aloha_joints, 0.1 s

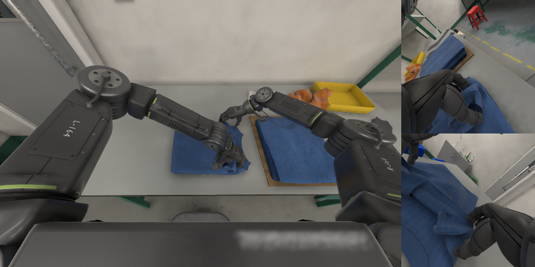R joints 68 42 -84 74 124 -58 -77, 545 -141 188, 0 18 -98, -1 98 18, 61, tips 12 2 104, 18 75 105, 4 76 105, -10 76 102, -23 76 91. L joints 93 6 -117 108 72 -34 21, 339 -122 187, 0 11 -99, 0 99 11, 60, tips 13 -3 105, 18 -76 105, 3 -76 106, -11 -76 102, -23 -76 91. Torso joints 682. Base. Head 0 54. Camera 127 -2 704, 58 0 -82, 0 -100 0
[1.618, 0.104, -2.039, 1.886, 1.254, -0.602, 0.369, 0.74, 0.013, -0.003, 0.105, 0.018, -0.076, 0.105, 0.003, -0.076, 0.106, -0.011, -0.076, 0.102, -0.023, -0.076, 0.091, 1.193, 0.730, -1.460, 1.285, 2.156, -1.019, -1.340, 0.75, 0.012, 0.002, 0.104, 0.018, 0.075, 0.105, 0.004, 0.076, 0.105, -0.010, 0.076, 0.102, -0.023, 0.076, 0.091, 0.682, 0.000, 0.000, 0.000, -0.002, 0.951]

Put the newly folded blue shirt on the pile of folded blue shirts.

[1.546, 0.162, -2.013, 1.899, 1.117, -0.511, 0.407, 0.75, 0.013, -0.003, 0.105, 0.018, -0.076, 0.105, 0.003, -0.076, 0.106, -0.011, -0.075, 0.103, -0.024, -0.077, 0.091, 1.270, 0.722, -1.538, 1.324, 2.030, -1.029, -1.207, 0.75, 0.012, 0.003, 0.104, 0.018, 0.076, 0.105, 0.004, 0.076, 0.105, -0.011, 0.076, 0.103, -0.024, 0.078, 0.091, 0.682, 0.000, 0.000, 0.000, -0.001, 0.951]
